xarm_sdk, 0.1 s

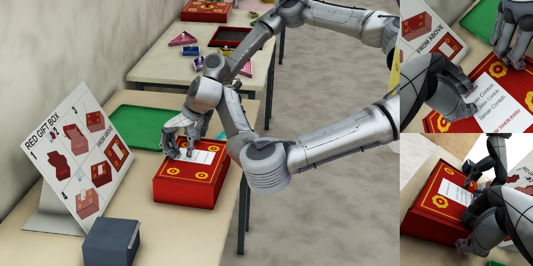R 678 -65 90, 6 18 -98, 25 95 18, 35, tips 14 25 134, 25 76 135, 7 76 135, -11 77 131. L 701 72 100, -13 2 -99, -97 23 13, 27, tips 15 -30 134, 26 -73 136, 6 -74 136, -12 -72 131. Base. Camera 342 1422 895, 20 -86 -46, -98 -22 0
right.set_servo_cartesian([678.2, -64.7, 90.5, 169.4, 0.6, 164.9])
right.set_gripper_position(284)
right.move_thumb(14.4, 25.1, 134.3)
right.move_index(24.9, 75.9, 135.4)
right.move_middle(6.5, 76.0, 135.3)
right.move_ring(-11.1, 76.6, 131.4)
left.set_servo_cartesian([701.3, 72.3, 99.9, 172.5, -0.3, -103.1])
left.set_gripper_position(221)
left.move_thumb(15.2, -30.3, 134.1)
left.move_index(25.8, -73.2, 136.2)
left.move_middle(6.3, -73.8, 136.0)
left.move_ring(-11.6, -72.0, 130.9)
base.move(0.0, 0.0, 0.0)

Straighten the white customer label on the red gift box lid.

right.set_servo_cartesian([677.5, -65.4, 83.2, 170.2, 0.0, 165.0])
right.set_gripper_position(286)
right.move_thumb(14.4, 25.2, 134.3)
right.move_index(24.9, 76.1, 135.5)
right.move_middle(6.5, 75.6, 136.5)
right.move_ring(-11.1, 75.9, 131.4)
left.set_servo_cartesian([702.1, 75.2, 94.4, 172.0, 0.1, -102.7])
left.set_gripper_position(233)
left.move_thumb(15.0, -30.3, 134.1)
left.move_index(25.2, -77.6, 137.1)
left.move_middle(6.3, -71.7, 135.5)
base.move(0.0, 0.1, 0.0)
